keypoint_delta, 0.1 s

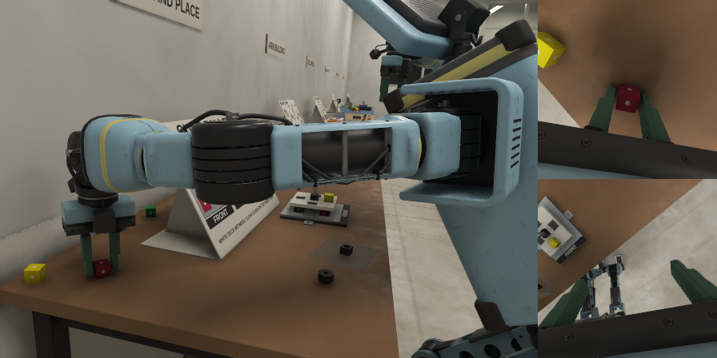R 378 21 1191, 0 100 0, 65 0 76, 110. L -285 331 628, -1 100 0, 82 1 58, 32. Base. Camera 352, 1 24 97, 100 -5 0

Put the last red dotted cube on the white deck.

R500500500 L500500500474500482526500518 B500500500
